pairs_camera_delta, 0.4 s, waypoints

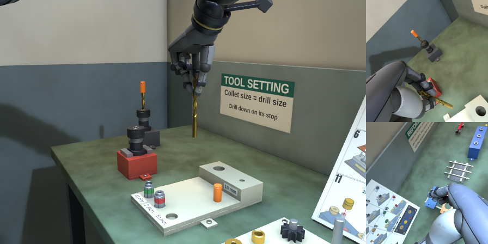R 296 -69 81, 31 48 82, 67 50 -55, 96, tips 15 -12 123, 21 106 124, 4 106 125, -13 107 122, -28 104 102. L 26 -71 644, -3 96 29, 46 28 -85, 0, tips 15 -38 124, 24 -53 125, 6 -53 125, -10 -43 56, -22 -42 51. Camera 1169, 1 -97 -24

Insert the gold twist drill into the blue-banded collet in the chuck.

R: position x=+0 y=+0 z=+0 | L: position x=-134 y=-44 z=+70 rotation rx=-0.1 ry=-20.8 rz=-5.0 grip=-1 thumb thumb_x=+1 thumb_y=-8 thumb_z=-2 index index_x=-1 index_y=+4 index_z=-2 middle middle_x=+0 middle_y=+3 middle_z=-2 ring ring_x=+0 ring_y=+0 ring_z=+0 little little_x=+0 little_y=+0 little_z=+0
